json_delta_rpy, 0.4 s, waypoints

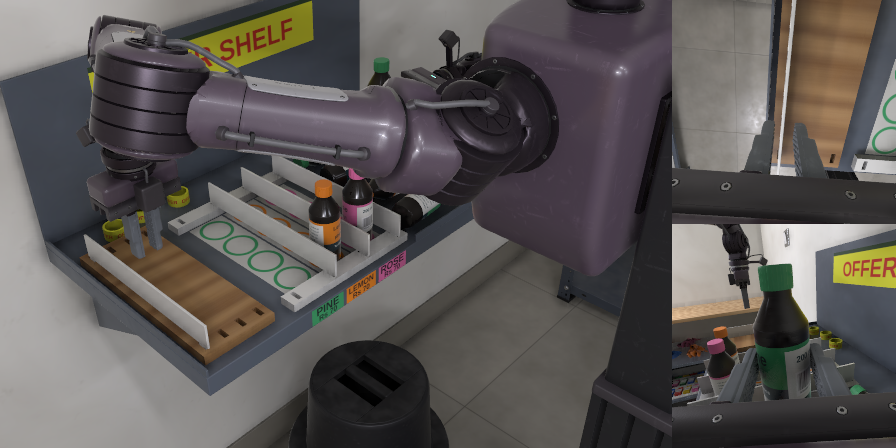R 502 -150 171, 26 97 -1, 97 -26 0, 48. L 489 362 136, 0 0 -100, 0 -100 0, 18. Base. Camera -314 784 743, 59 -58 -56, -71 -70 -2

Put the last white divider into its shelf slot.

{"right": {"position": {"x": 0.0, "y": 0.1, "z": 0.4}, "rotation": {"roll": 0.2, "pitch": 0.0, "yaw": 0.0}, "grip": 0.37}, "left": {"position": {"x": 38.4, "y": -0.8, "z": -89.1}, "rotation": {"roll": 0.1, "pitch": 0.0, "yaw": 0.0}}, "base": {"forward": 0.1, "left": -0.1, "turn_left": 0.0}}
